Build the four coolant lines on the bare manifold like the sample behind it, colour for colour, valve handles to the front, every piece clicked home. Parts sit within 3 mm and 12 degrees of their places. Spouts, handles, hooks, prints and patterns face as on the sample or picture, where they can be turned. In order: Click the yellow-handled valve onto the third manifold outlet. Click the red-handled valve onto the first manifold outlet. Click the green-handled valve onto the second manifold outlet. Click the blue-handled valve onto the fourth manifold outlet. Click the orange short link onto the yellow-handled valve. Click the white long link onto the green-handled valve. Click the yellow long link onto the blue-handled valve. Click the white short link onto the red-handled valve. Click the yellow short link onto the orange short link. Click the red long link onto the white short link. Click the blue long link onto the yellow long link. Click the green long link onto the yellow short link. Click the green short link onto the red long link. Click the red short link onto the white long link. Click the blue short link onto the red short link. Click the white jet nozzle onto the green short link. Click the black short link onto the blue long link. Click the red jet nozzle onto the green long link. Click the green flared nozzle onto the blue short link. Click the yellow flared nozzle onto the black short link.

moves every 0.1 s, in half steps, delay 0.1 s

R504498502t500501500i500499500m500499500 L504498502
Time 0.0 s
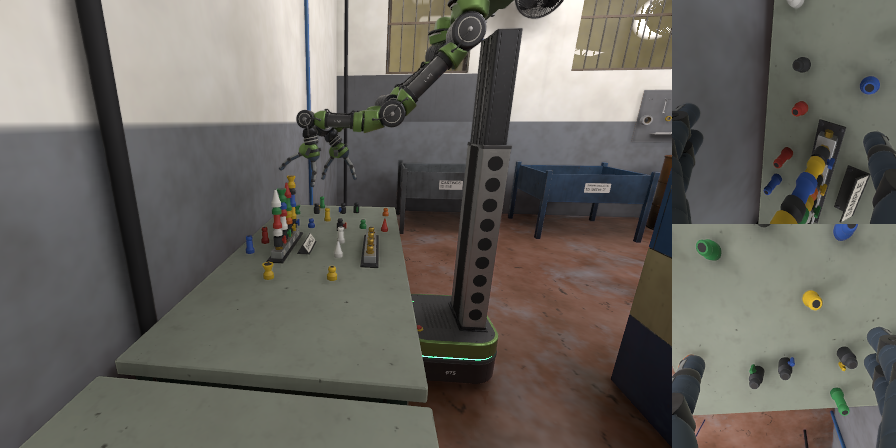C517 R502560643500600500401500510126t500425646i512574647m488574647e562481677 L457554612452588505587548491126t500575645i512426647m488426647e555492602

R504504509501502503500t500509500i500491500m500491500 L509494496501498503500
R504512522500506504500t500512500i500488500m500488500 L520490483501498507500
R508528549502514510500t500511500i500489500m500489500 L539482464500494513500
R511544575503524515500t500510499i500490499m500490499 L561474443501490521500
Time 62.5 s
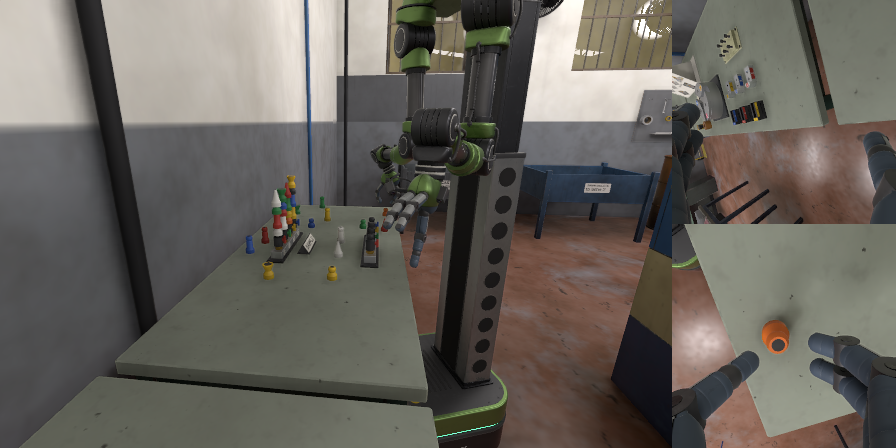C517 R562595663486599502404486524040t500471645i512528646m488528646e575522585 L532553399459570441540572557126t500575645i512426647m488426647e595523490

R502506501
R502502501
hold
hold
R502522501t500504500i500496500m500496500
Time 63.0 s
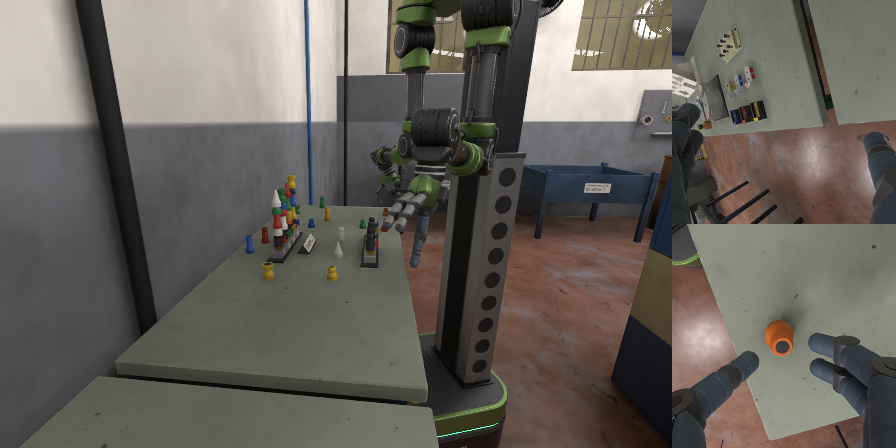C517 R562597664487599503404487523040t500471645i512528646m488528646e575522585 L532553399459570441540572557126t500575645i512426647m488426647e595523490

R502542501502498501500
R502554501t500504500i500496500m500496500
R502548501t500504500i500496500m500496500
R502532501t500504500i500496500m500496500
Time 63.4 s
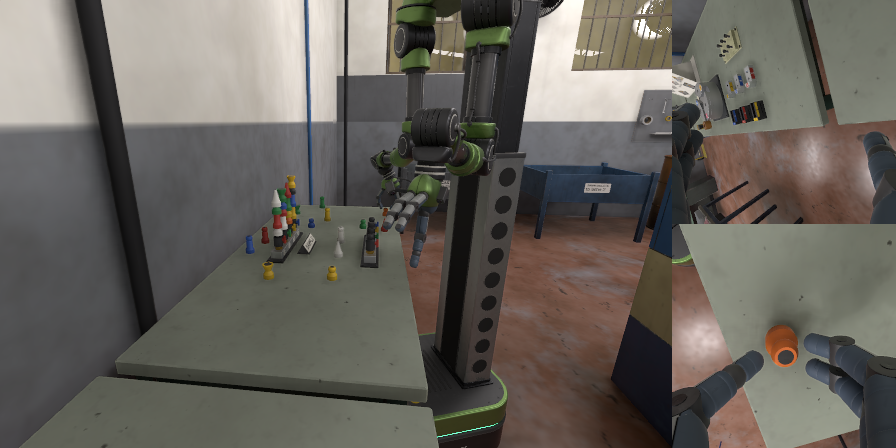C517 R562603664487599503404486522032t500475645i512524646m488524646e575522586 L532553399459570441540572557126t500575645i512426647m488426647e595523490

Rt500504500i500496500m500496500
Rt500504500i500496500m500496500
Rt500504500i500496500m500496500
Rt500504500i500496500m500496500
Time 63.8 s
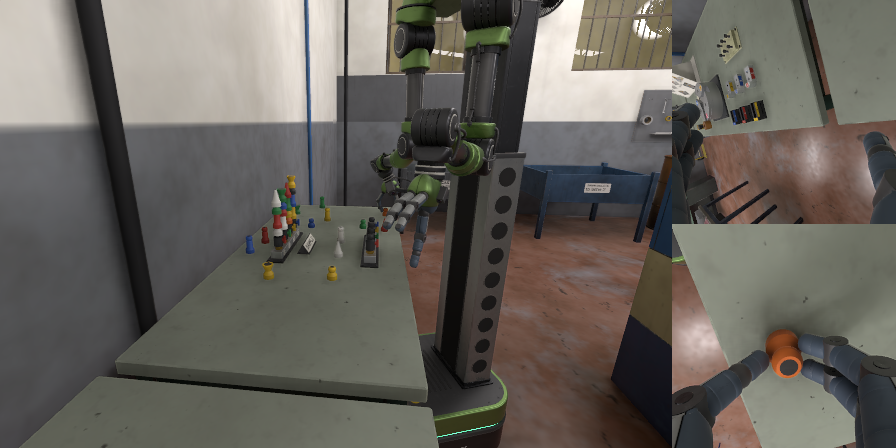C517 R562606664486599503404486522022t500480645i512519646m488520646e574522587 L532553399459570441540572557126t500575645i512426647m488426647e595523490

Rt500504500i500496500m500496500
Rt500504500i500496500m500496500
Rt500499500i500496500m500496500
Rt500504499i500497499m500497499
Rt500514494i500490496m500491496
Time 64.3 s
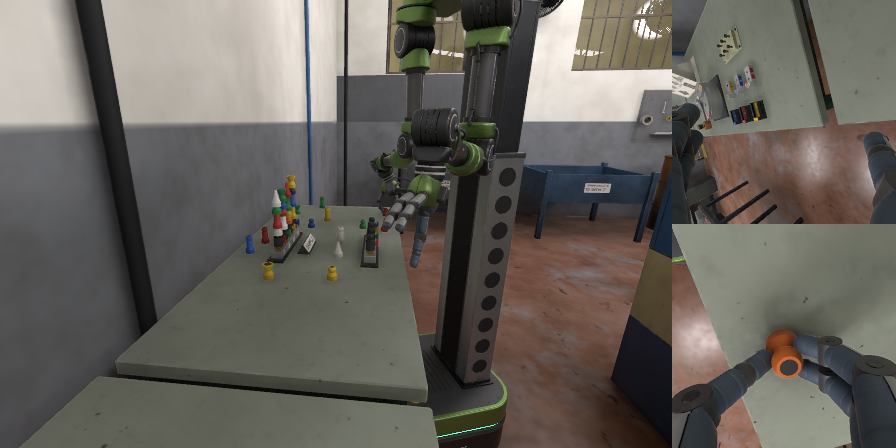C517 R562606664486599504404486522016t500483645i512516647m488516647e574522587 L532553399459570441540572557126t500575645i512426647m488426647e595523490

Rt500523489i500485493m500485493
Rt500524488i500483493m500483493
Ri500482492m500483493
hold
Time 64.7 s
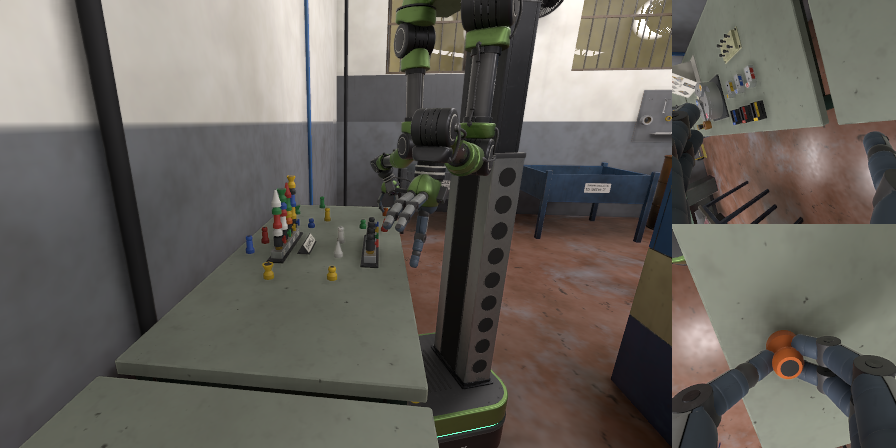C517 R562606664487599504404486522011t500486644i512515646m488514646e574522587 L532553399459570441540572557126t500575645i512426647m488426647e595523490

R502492501
R500476500
R493452496500496500500
R476426490500490500500
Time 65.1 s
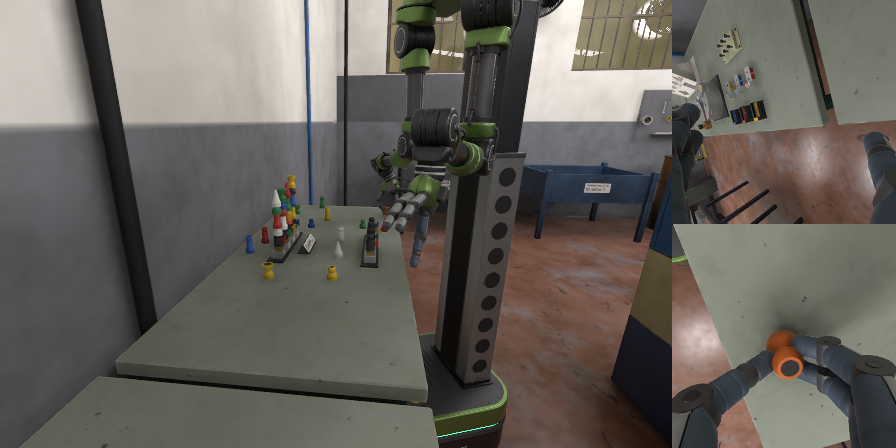C517 R562604664487599504404486522011t500486644i512515646m488514646e574522586 L532553399459570441540572557126t500575645i512426647m488426647e595523490

R450412479498478499500
R422408464498464499500
R398420450498450499500
R383434438499442497500
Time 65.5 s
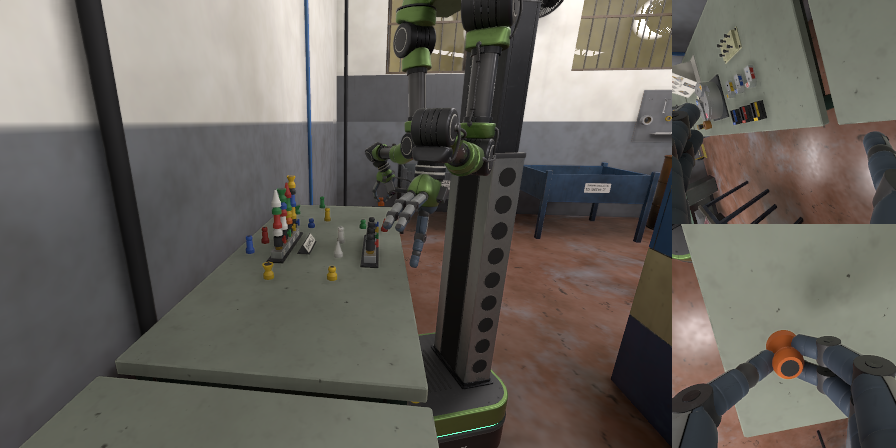C517 R553590660487599501401487509011t500486644i512515646m488514646e577521583 L532553399459570441540572557126t500575645i512426647m488426647e595523490

R377450428499436497500
R378460417498432499500
R381470408500428500500
R388474398500426500500
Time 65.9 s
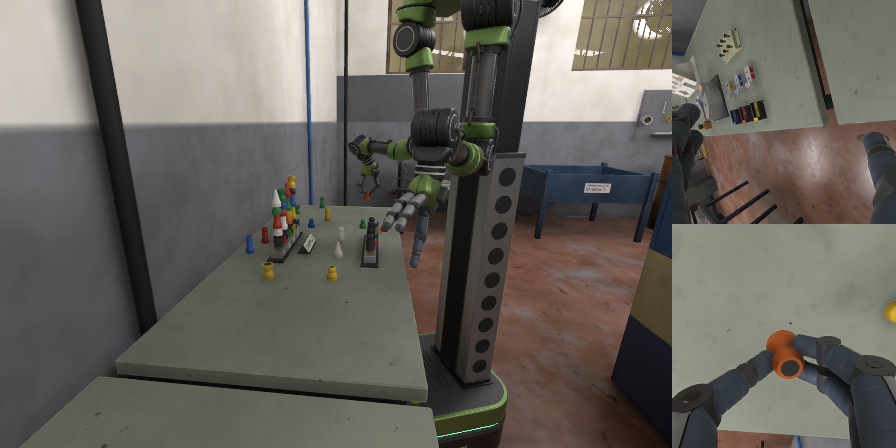C517 R534582648490599497404489474011t500486644i512515646m488514646e584521584 L532553399459570441540572557126t500575645i512426647m488426647e595523490

R397480389500424500500
R409484384497422501500
R422488377497420501500
R435490372497420501500
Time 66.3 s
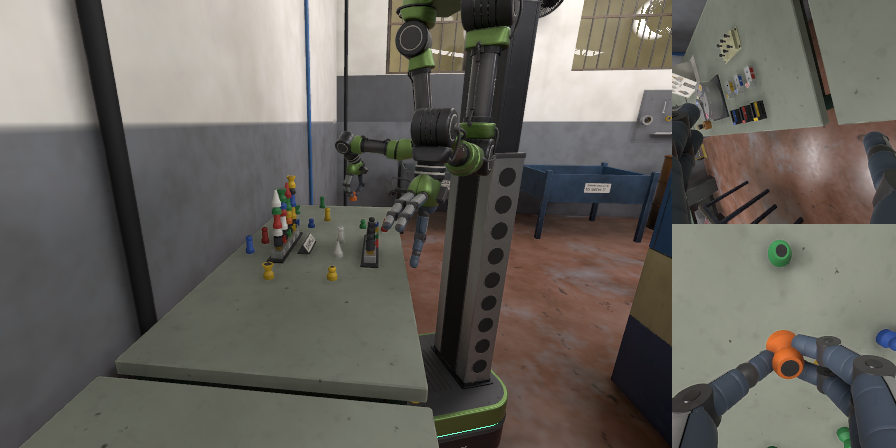C517 R517578629493600494424490436011t500486644i512515646m488514646e588521590 L532553399459570441540572557126t500575645i512426647m488426647e595523490

R449490371499420502500
R464492369497420501500
R479492370497420501500
R493494368497420501500
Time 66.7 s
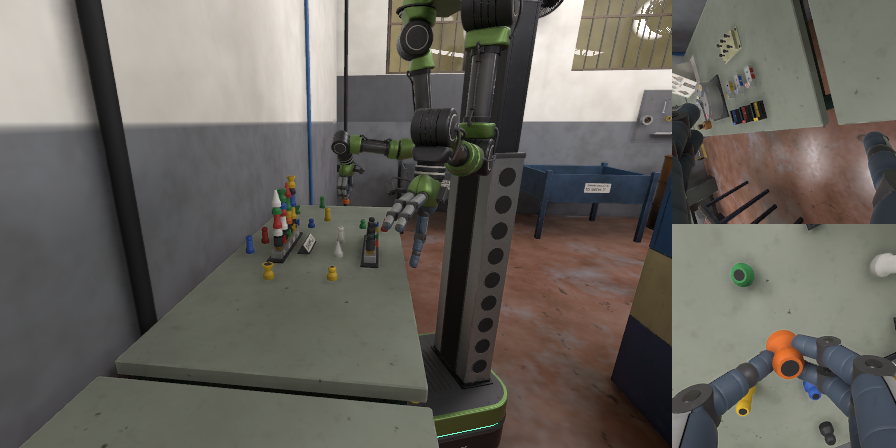C517 R509577608496600491459491409011t500486644i512515646m488514646e590521597 L532553399460570441540572557126t500575645i512426647m488426647e595523490

R510494370496420503500
R525494371495420502500t500521490i500481492
R540494374496420500500
R554494377496420500500
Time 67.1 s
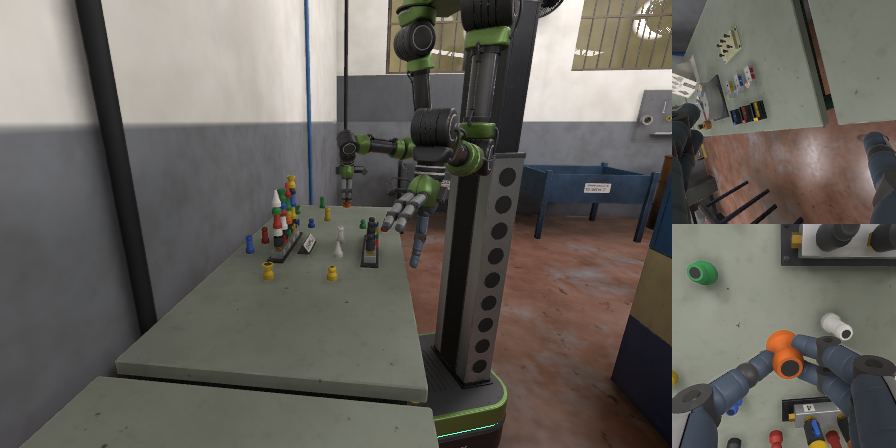C517 R510575587500599490503490401011t500486644i512515646m488514646e591520604 L532554399459570441540571557126t500575645i512426647m488426647e595523490

R564496380496420500500
R573496380494420499500
R576502386495422497500
R576512395495428497500
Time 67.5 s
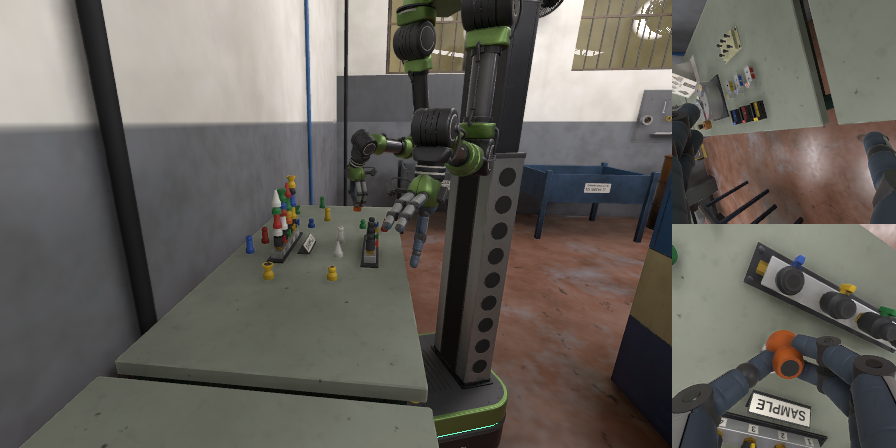C517 R522575564506599490551488415011t500486644i512515646m488514646e589519615 L532553399459570441540572557126t500575645i512426647m488426647e595523490

R564522418496444498500
R544530444496462498500
R524530470496480498500
hold
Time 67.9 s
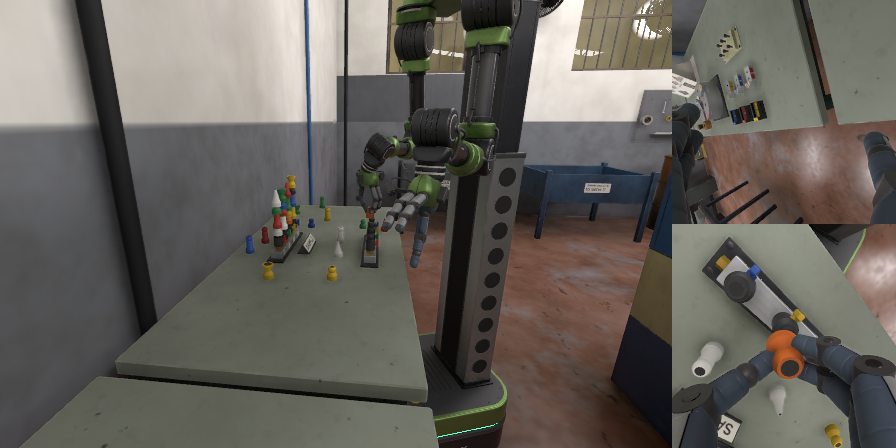C517 R530578554509599491570487430011t500486644i512515646m488514646e585519619 L532553399459570441540572557126t500575645i512426647m488426647e595523490

hold
hold
hold
R502508501
R502516501501500498500
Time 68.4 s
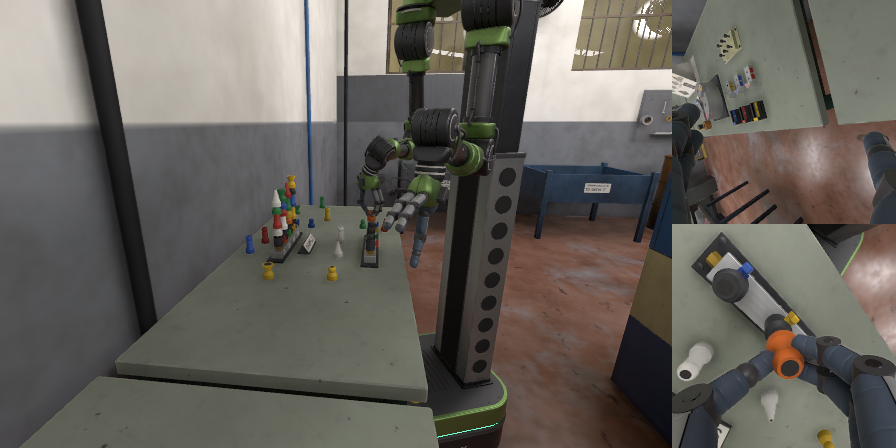C517 R531580553510599490572486432011t500486644i512515646m488514646e585519619 L532553399459570441540572557126t500575645i512426647m488426647e595523490

R502526501
R502530501
R502534501
R502534501
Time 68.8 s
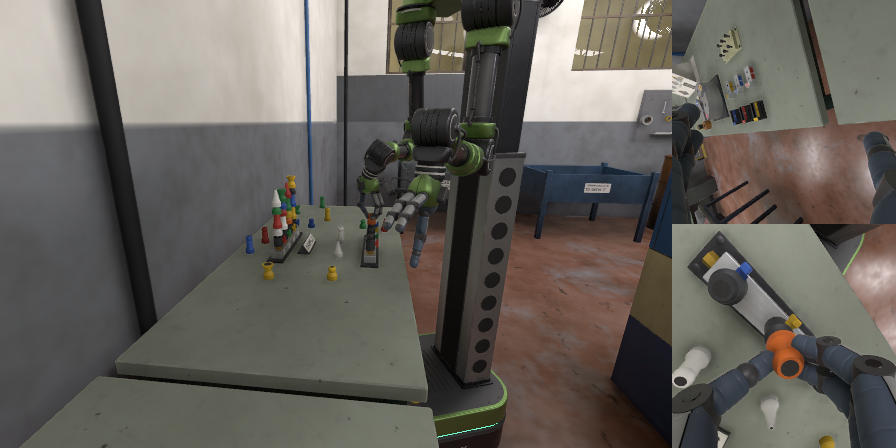C517 R531583553511599491572486432011t500486644i512515646m488514646e585519618 L532553399459570441540572557126t500575645i512426647m488426647e595523490

R502532501
R502538501
R502538501
R502534501t500521490i500482493
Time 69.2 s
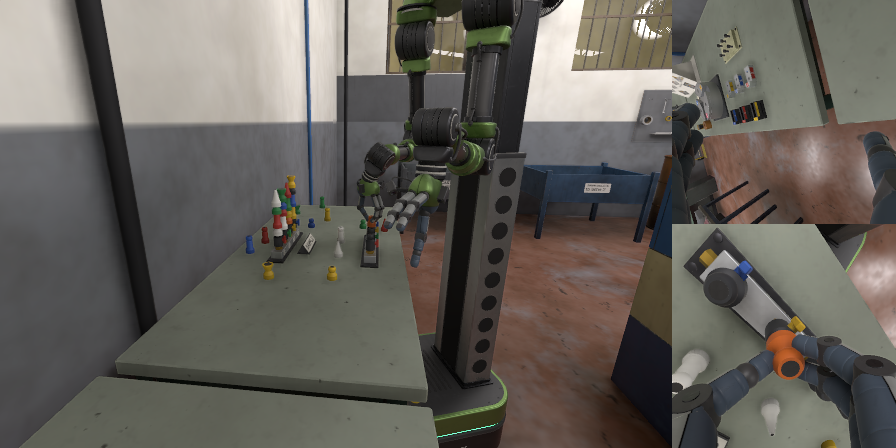C517 R531586553510599490572486432011t500486643i512515646m488515645e585519618 L532553399459570441540572557126t500575645i512426647m488426647e595522490

R502526501
R502514501
R502506501
R502498501500500500500
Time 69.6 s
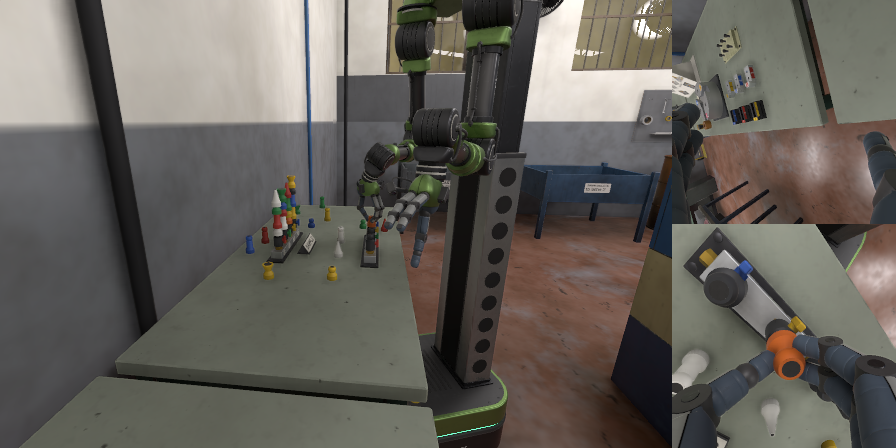C517 R531586553511599490572486432012t500486643i512515645m488515645e585519618 L532554399459570441540572557126t500575645i512426647m488426647e595523490

hold
hold
hold
hold
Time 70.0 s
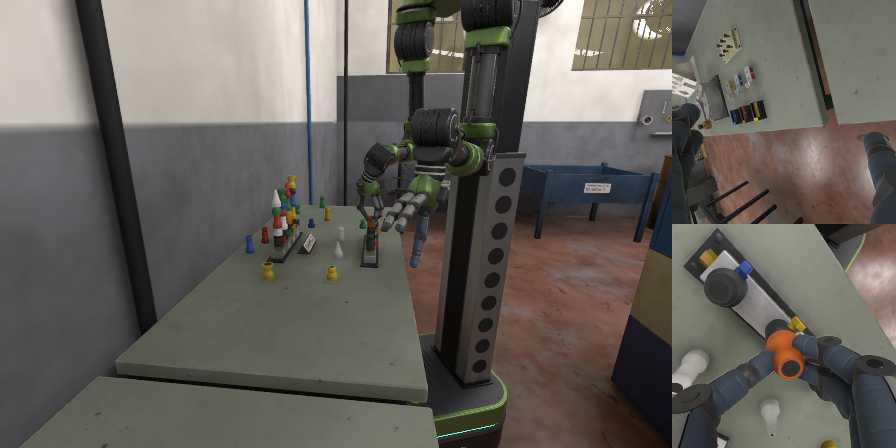C517 R531585553511599490572485432011t500486643i512515646m488515645e585519618 L532553398459570441540572557126t500575645i512426647m488426647e595523490

Rt500511496i500491497m500491497
R501498498t500501500i500500501m500500501
Rt500499500i500502500m500502500
Rt500498500i500503500m500503500
Rt500497499i500504499m500504499
Rt500491500i500509500m500509500
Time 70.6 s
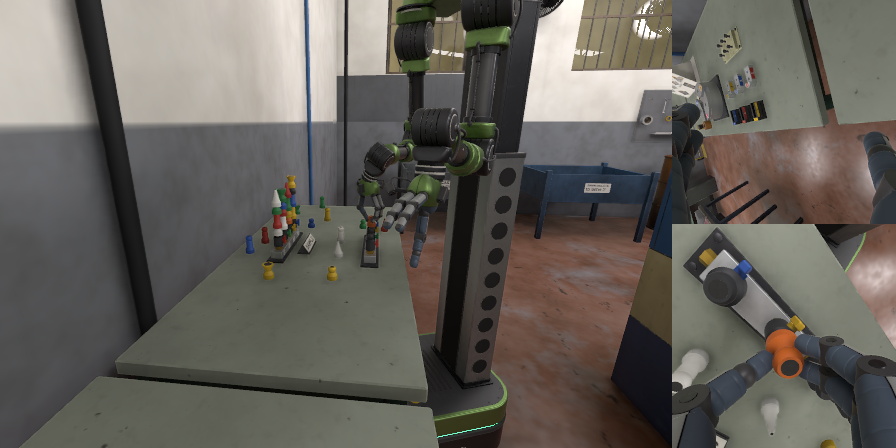C517 R531585553511599490572486432017t500483644i512517646m488517646e585519618 L532553399459570441540572557126t500575645i512426647m488426647e595523490

Rt500485501i500512500m500512500
Rt500488502m500510501
hold
hold
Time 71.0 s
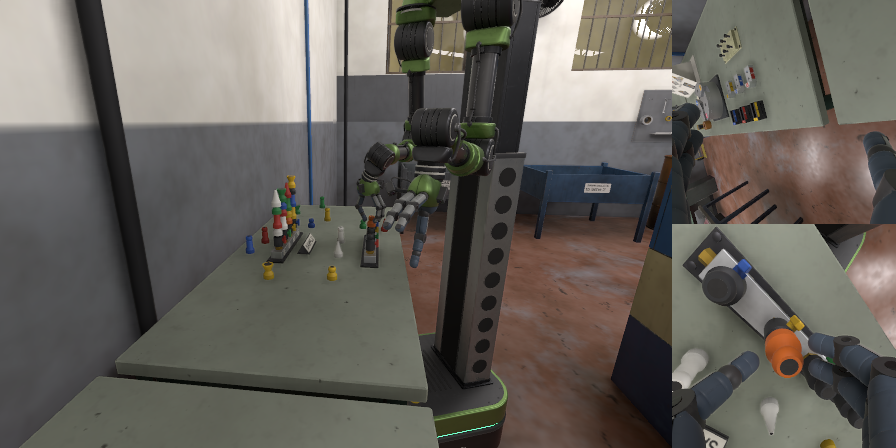C517 R531585553511599490572486432041t500470645i512528646m488528646e585519618 L532553398459570441540571557126t500575645i512426647m488426647e595523490

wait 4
R502490501
R502474501
R495456504
R488444510
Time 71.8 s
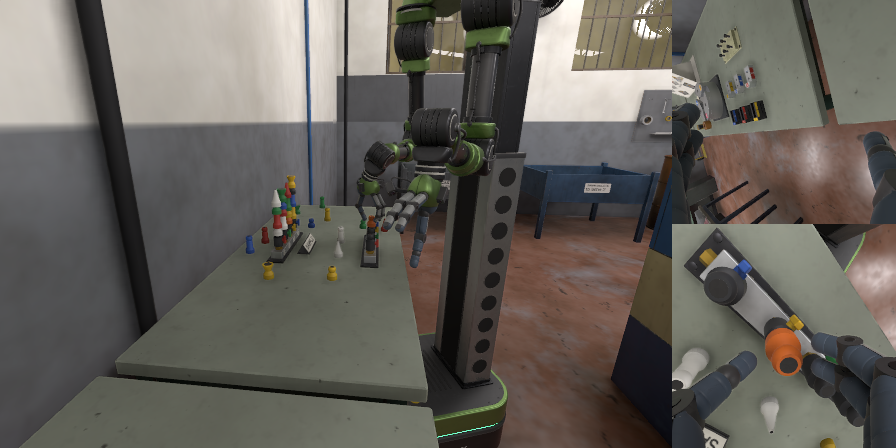C517 R531584553511599490572485432043t500469646i512530646m488529647e585519618 L532553399459570441540572557126t500575645i512426647m488426647e595523490

R467448521
R438468533
R411498547498498499500
R391528554
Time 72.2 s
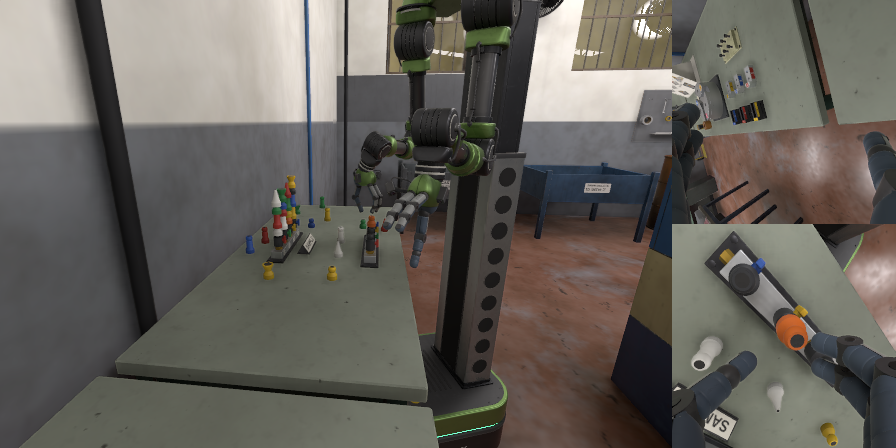C517 R526576555511599490572485432043t500469646i512530646m488529647e586519617 L532553399459570441540572557126t500575645i512426647m488426647e595523490

R389552553
R399564547501500503500
R424566535
R454560524
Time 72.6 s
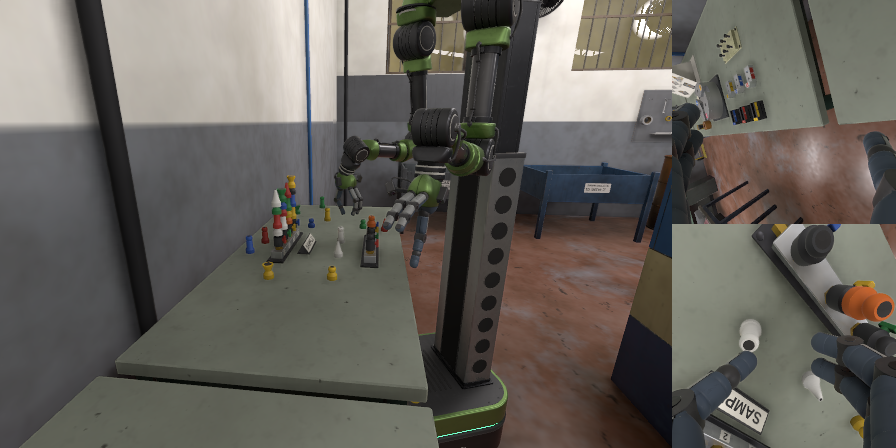C517 R509582563512599489572484432043t500469646i512530646m488529647e585521607 L532553398459570441540571557126t500575645i512426647m488426647e595523490

R478546511
hold
hold
R502502501
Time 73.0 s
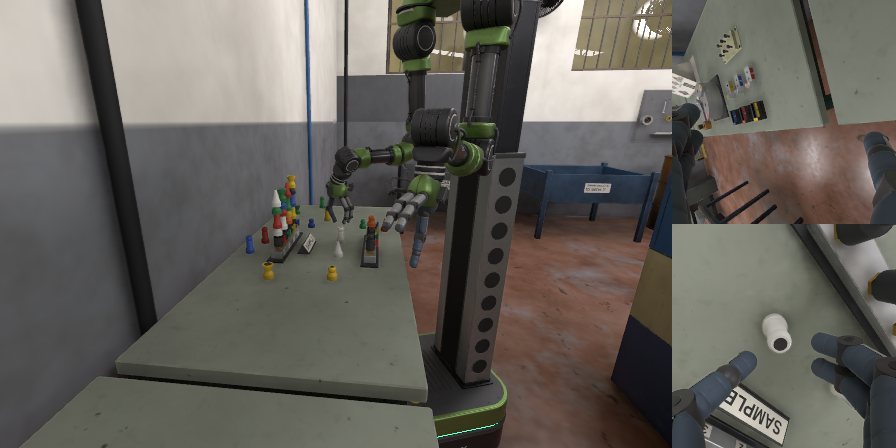C517 R503591566511599490572485432043t500469646i512530646m488529647e582522604 L532553399459570441540571557126t500575645i512426647m488426647e595523490

hold
hold
R501512503t500505500i500496501m500495500
R503524504
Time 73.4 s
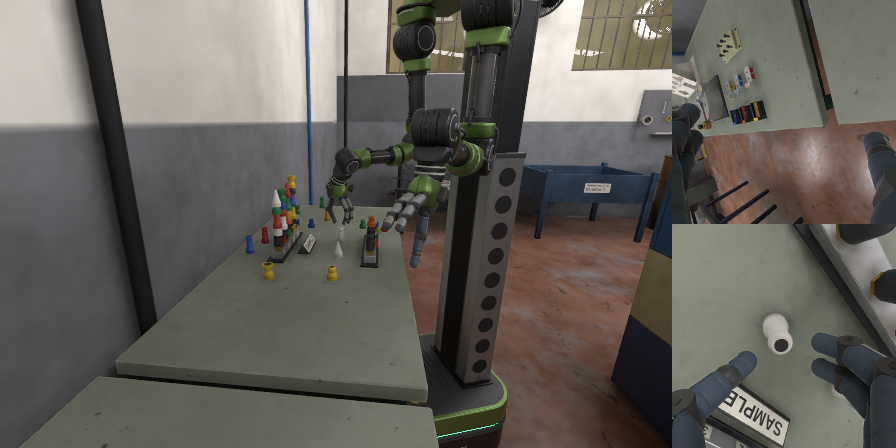C517 R503591566511599490572485432043t500469646i512530646m488529647e582522604 L532554398459570441540571557126t500575645i512426647m488426647e595523490

R502542505t500505500i500496500m500495500
R502552505t500505500i500495500m500495500
R501558503t500505500i500494500m500495500
R501556503t500505500m500495500
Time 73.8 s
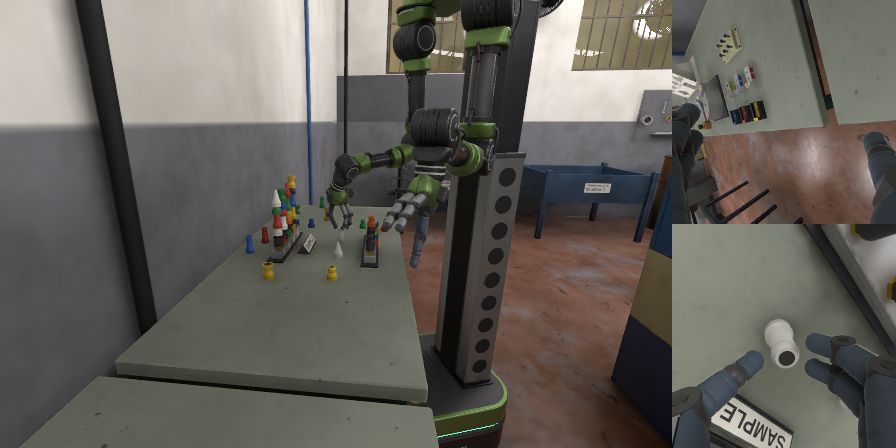C517 R503598566511599490572485432031t500476646i512525647m488523647e582522604 L532553399459570441540572557126t500575645i512426647m488426647e595523490

R502548501t500505500i500495500m500495500
R502536501t500505500i500494500m500495500
R502522501t500505500m500495500
Rt500505500i500494500m500495500
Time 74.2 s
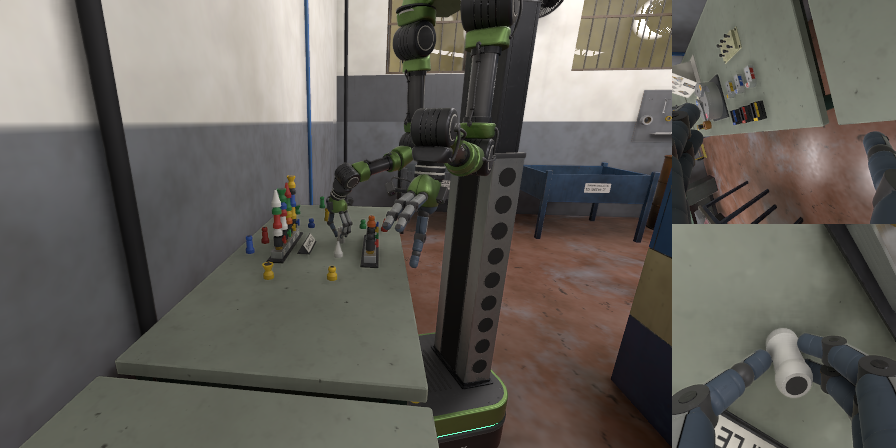C517 R503606566511599490572485432019t500482646i512518647m488517647e580522603 L532554398459570441540571557126t500575645i512426647m488426647e595523490

Rt500501500i500497500m500495500
Rt500508496i500493497m500493497
Rt500517492i500486494m500487494
Rt500525487i500480491m500481491
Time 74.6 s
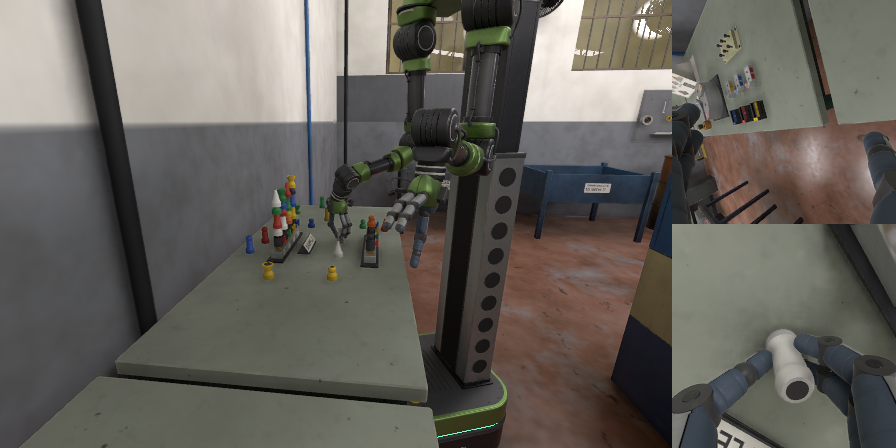C517 R503606566511599490572485432014t500484645i512516647m488515647e580522603 L532554398459570441540572557126t500575645i512426647m488426647e595523490

Rt500523488m500482492
hold
Rt500522489
hold
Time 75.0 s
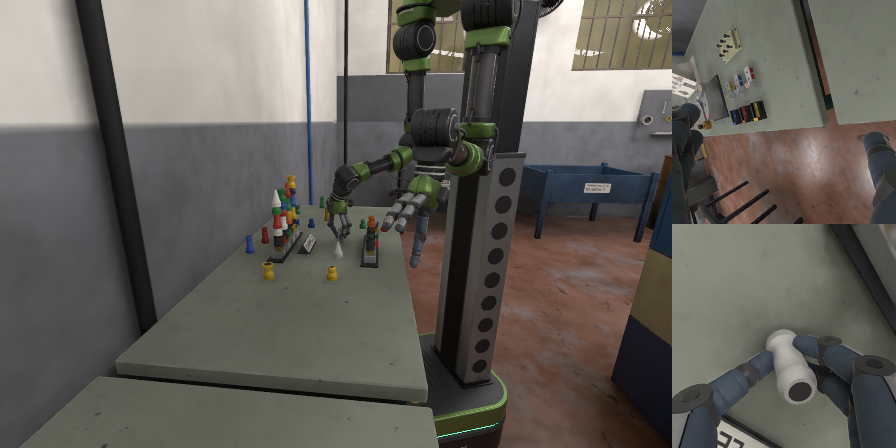C517 R503606566511599490572485432012t500486644i512515646m488514646e580522603 L532554398459570441540571557126t500575645i512426647m488426647e595523490

R502490501
R502476501
R507454490
R518432473498498499500
R534414450498496499500
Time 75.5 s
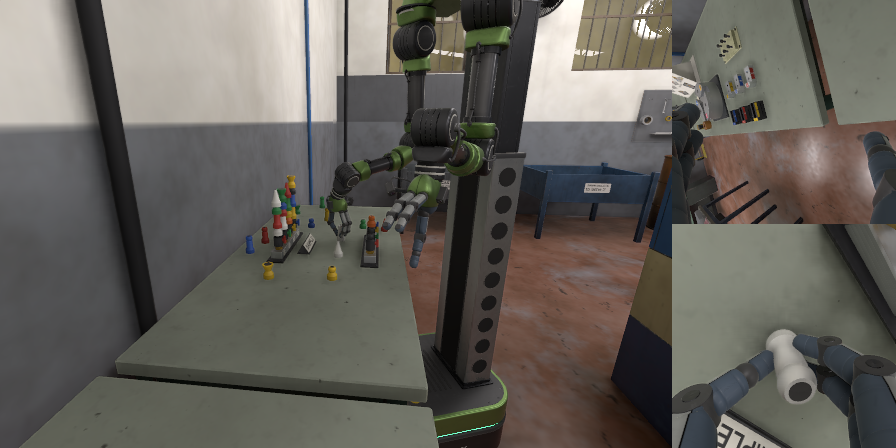C517 R503603566511599490572485432012t500486644i512515646m488514646e580522603 L532554398459570441540571557126t500575645i512426647m488426647e595523490

R548406428498494499500
R563406413498490499500
R573406407498488499500
R581410409498488499500
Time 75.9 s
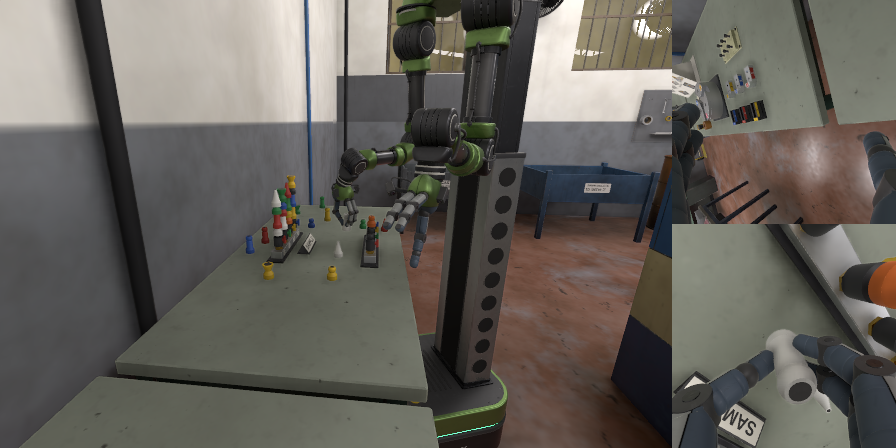C517 R511587554511599490575485435012t500486644i512515646m488514646e581522607 L532554399459570441540572557126t500575645i512426647m488426647e595523490

R585416413496488498500
R579432424496490498500
R568454438496492498500
R549480458498494499500
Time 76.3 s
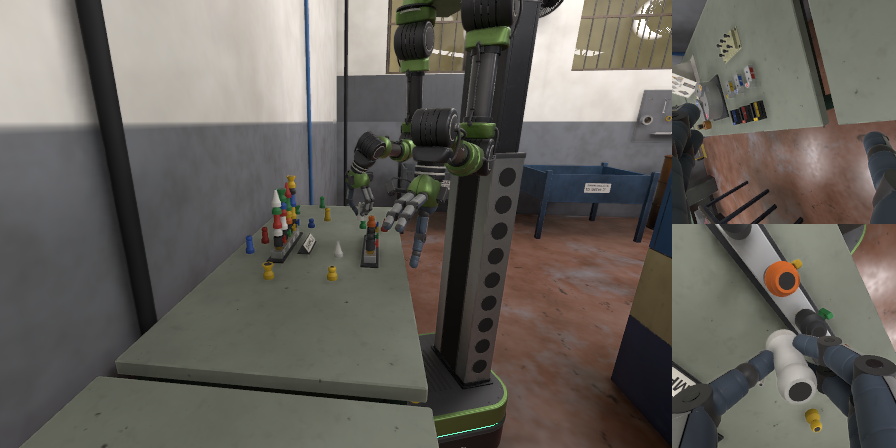C517 R522575541511599489578485440012t500486644i512515646m488514646e578522608 L532554398459570441540571557126t500575645i512426647m488426647e595523490

R531506475
R517518489
Rt500521490
hold
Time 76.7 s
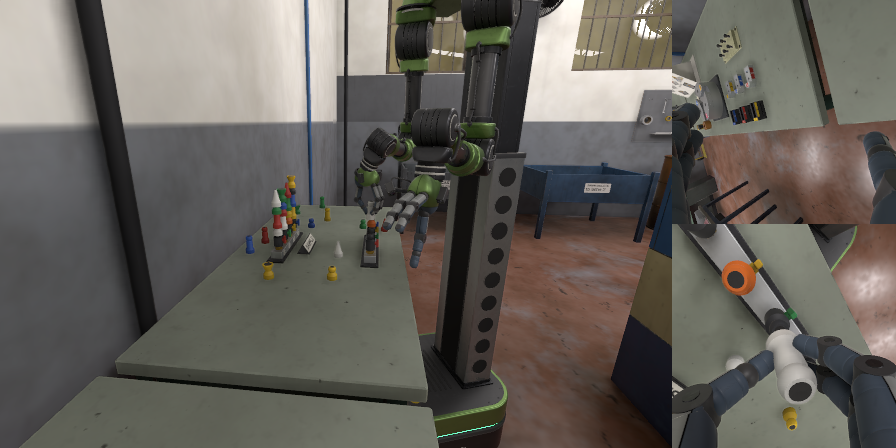C517 R529574536512599489580484442012t500486644i512515646m488514646e577522608 L532554398459570441540571557126t500575645i512426647m488426647e595523490

hold
hold
R502518501499500497500
R502534501
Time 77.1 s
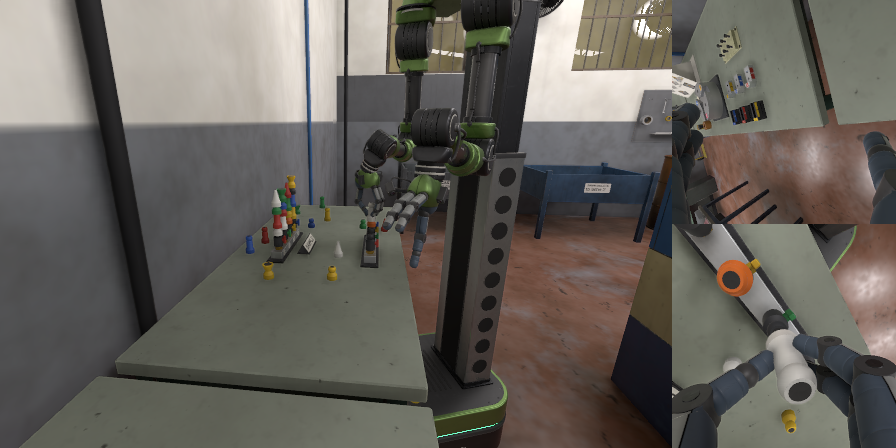C517 R529575535512599489580484442012t500486644i512515646m488514646e577522608 L532554398459570441540571557126t500575645i512426647m488426647e595523490

R502542501501498498500
R502538501
R502534501
R502534501500500500500
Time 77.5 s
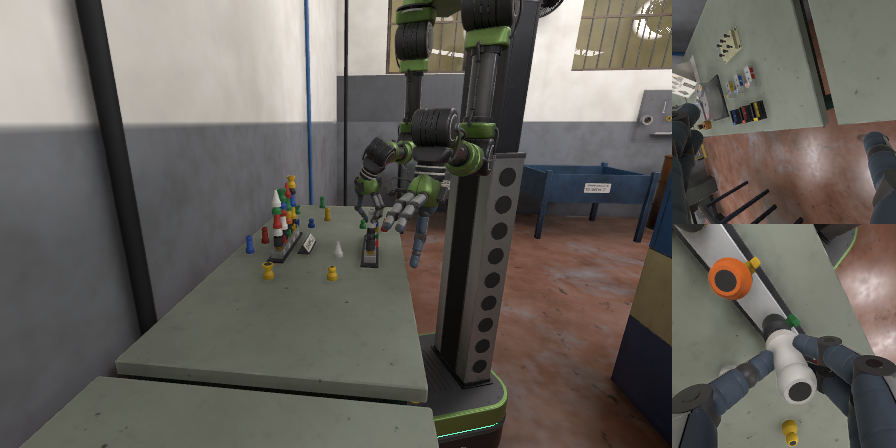C517 R529581535513599489580483443012t500486644i512515646m488514646e576522607 L532554398459570441540571557126t500575645i512426647m488426647e595523490

R501536503
R501534503
R501532503
R501538503t500522489
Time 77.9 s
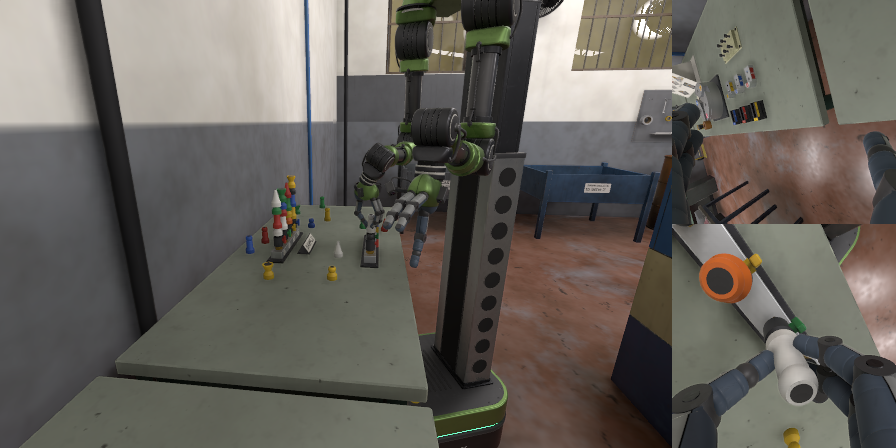C517 R529585535513599489580483443012t500486644i512516646m488515646e576522607 L532553399459570441540572557126t500575645i512426647m488426647e595522490

R502538501
R502534501
R502524501
R502514501
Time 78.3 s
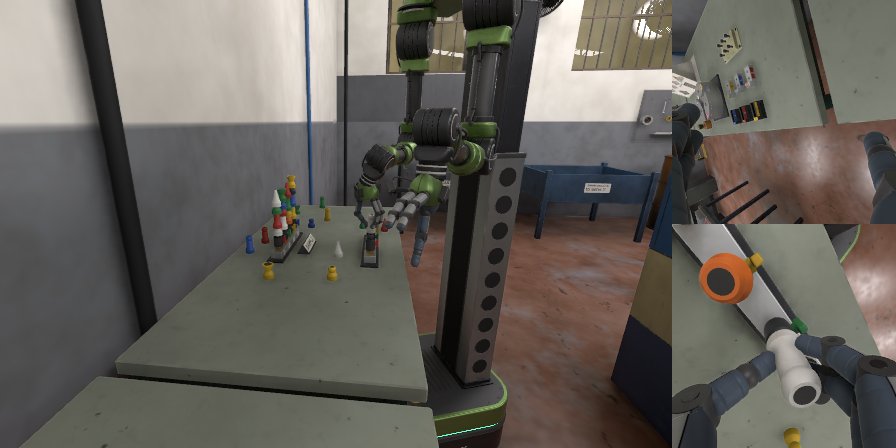C517 R529586535513598489580483443012t500487643i512517645m488516646e576522607 L532553399459570441540572557126t500575645i512426647m488426647e595522490

R502506501
R502500501
R502498501
hold
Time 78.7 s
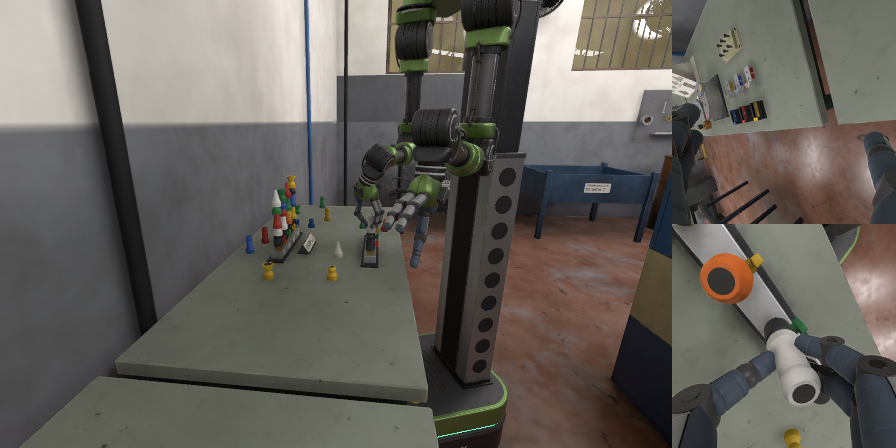C517 R529586535514598489580483443012t500487643i512517646m488516646e576522607 L532554398459570441540572557126t500575645i512426647m488426647e595523490

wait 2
R502498501t500511496i500490497m500491497
Rt500501500i500500501m500500501
R502498501t500499500i500502500m500502500
Rt500498500i500503500m500503500
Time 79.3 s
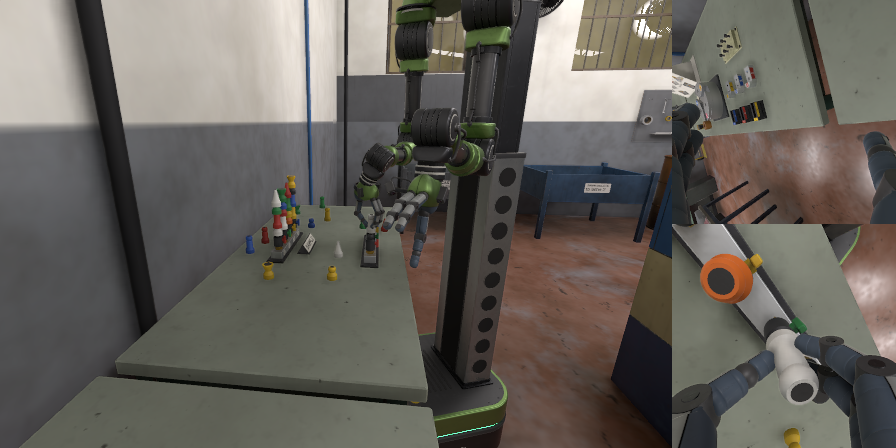C517 R529585535513599490580483442014t500485644i512517647m488516647e576522607 L532553398459570441540572557126t500575645i512426647m488426647e595523490

Rt500497499i500503499m500503499
R502496501t500491501i500508500m500509500
R504484502t500485501i500511500m500513500
R504466502t500488501i500509500m500510500
R504442502t500493501i500505500
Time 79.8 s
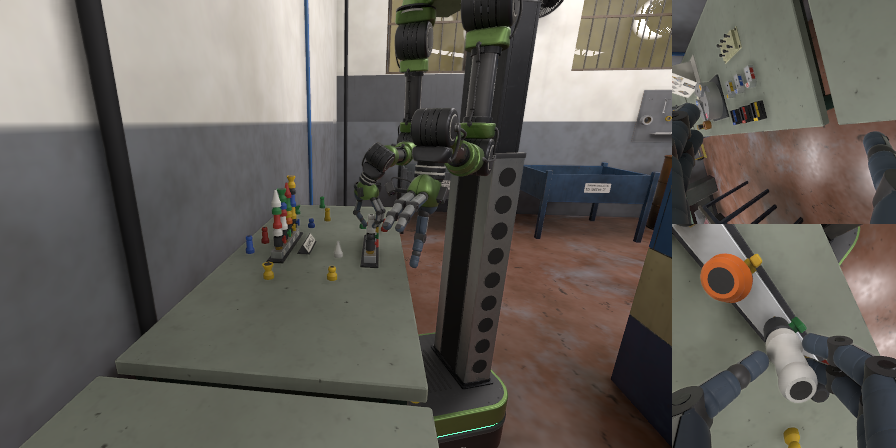C517 R529585535513599489580483442031t500476644i512525646m488524646e576522607 L532553398459570441540571557126t500575645i512426647m488426647e595523490

R500424504m500502500
R490426520
R479440541500502500500
R461468572500504500500
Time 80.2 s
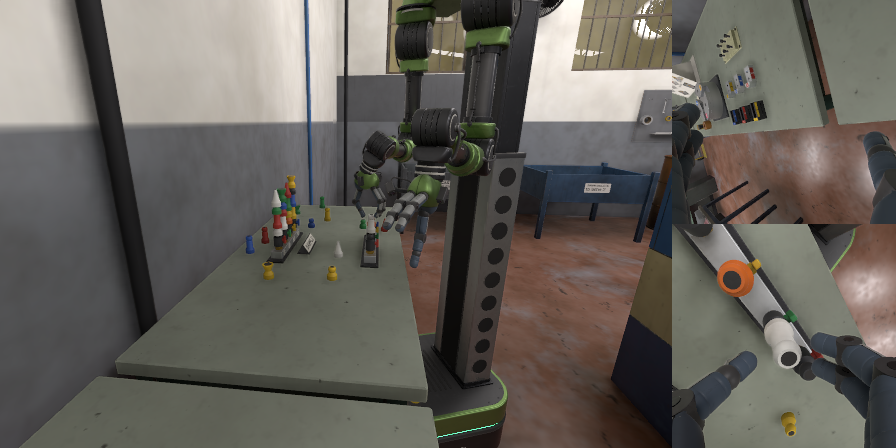C517 R528574536513599489580483443043t500469645i512530646m488530646e577522607 L532553398459570441540571557126t500575645i512426647m488426647e595523490

R446490601500506500500
R434508619500508500500
R431516631
R431522635502506501500
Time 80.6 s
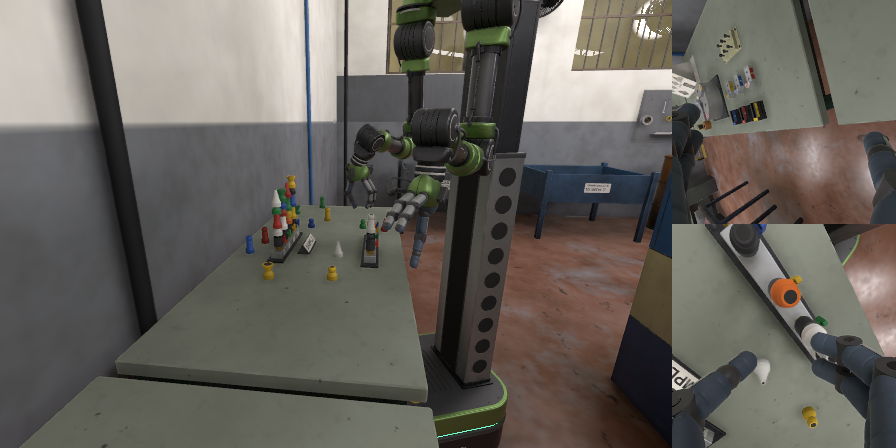C517 R520571550514598489578482440043t500469645i512530646m488530646e583521611 L532554398459570441540571557126t500575645i512426647m488426647e595523490

R430524637502506501500
R433526639502508501500
R435526640
R440524643503506504500
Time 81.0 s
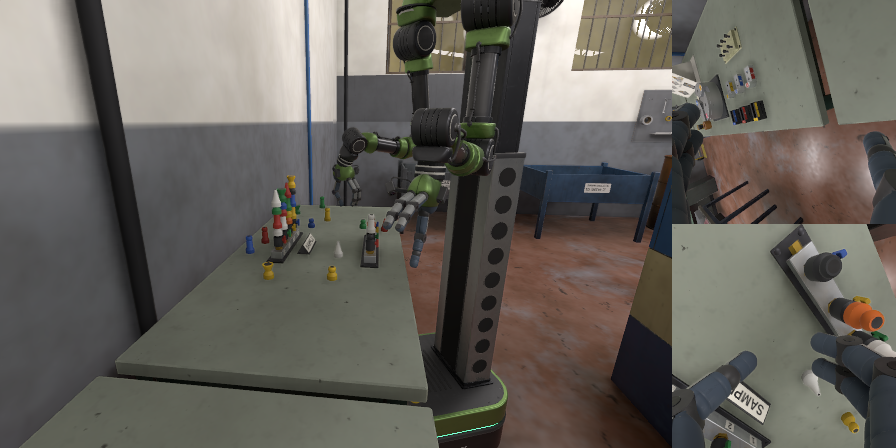C517 R508574571514598488576482438043t500469645i512530646m488530646e590520608 L532553399459570441540572557126t500575645i512426647m488426647e595523490

R442524643503506504500
R449524647
R454524647504504502500
R459522650504504502500
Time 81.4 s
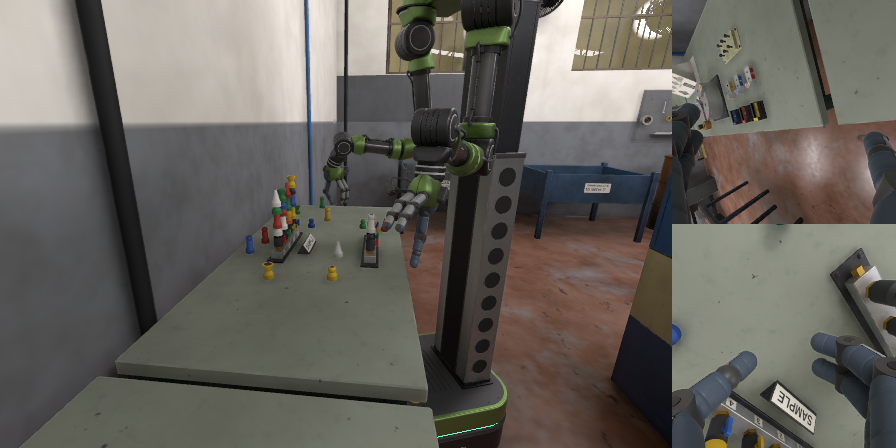C517 R498578594513598488574482435043t500469645i512530646m488530646e590521600 L532553399459570441540572557126t500575645i512426647m488426647e595523490

R464522650504504502500
R469522653503504504500
R472522652
R477528641503502504500
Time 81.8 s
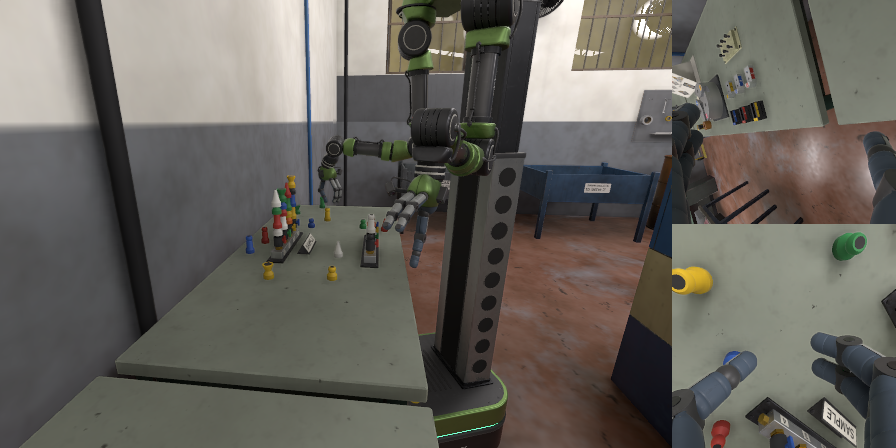C517 R492582619512599488572483433043t500469645i512530646m488530646e582522595 L532553399459570441540571557126t500575645i512426647m488426647e595523490

R480534622504502502500
R488540586
R494538551
R500526522
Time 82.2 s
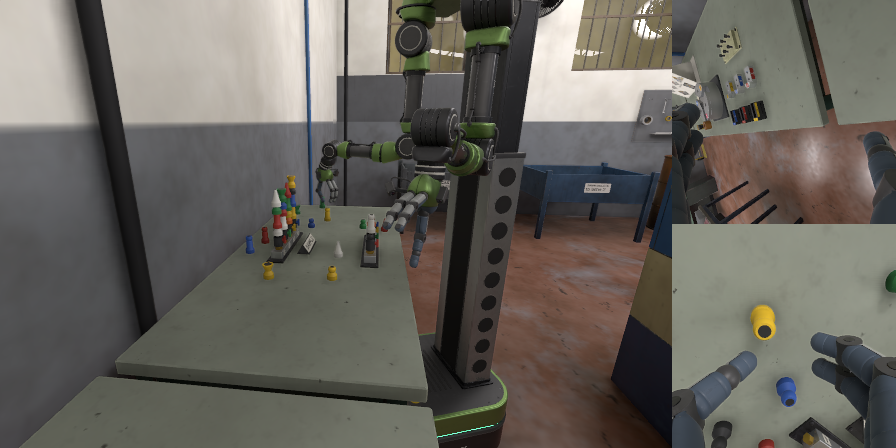C517 R488587639511599489572484432043t500469645i512530646m488530646e572523597 L532553399459570441540572557126t500575645i512426647m488426647e595523490

hold
hold
hold
R500512500502500501500t500504500i500496500m500497500
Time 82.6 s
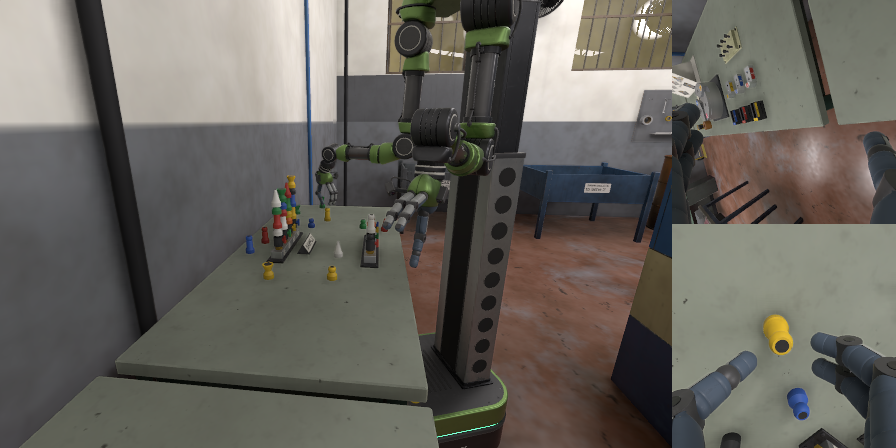C517 R488591642511599489572485432043t500469645i512530646m488530646e571523598 L532553399459570441540572557126t500575645i512426647m488426647e595523490

R500526500t500505500m500496500
R499542502i500496500m500496500
R502554501t500505500i500496500m500496500
R502558501t500504500i500496500m500496500
